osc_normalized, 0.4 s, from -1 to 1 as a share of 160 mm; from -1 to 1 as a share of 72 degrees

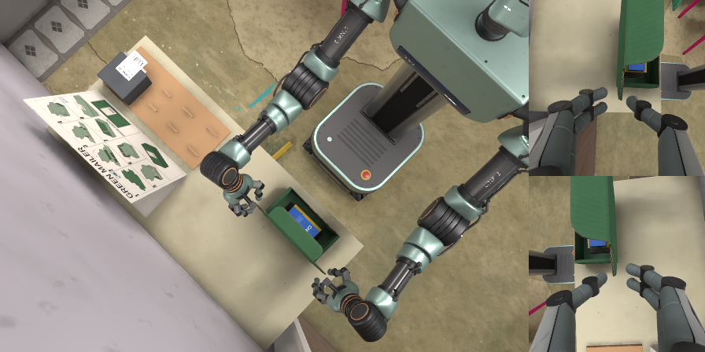R 638 -107 1043, -3 42 -90, 100 0 -3, 26, tips 0 -22 145, 12 21 146, -12 21 147. L 638 190 1043, -3 -43 -90, -100 0 3, 26, tips 0 22 145, 12 -21 147, -12 -21 147. Base. Camera 677 -25 2337, -9 -9 -99, -72 70 0

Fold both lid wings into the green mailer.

[-0.040, 0.063, -0.132, -0.005, -0.044, 0.000, 0.58, 0.000, 0.000, 0.000, 0.000, 0.000, 0.000, 0.000, 0.000, 0.000, -0.038, -0.059, -0.133, 0.002, -0.048, -0.001, 0.59, 0.000, 0.000, 0.000, 0.000, 0.000, 0.000, 0.000, 0.000, 0.000, 0.000, 0.000, 0.000]
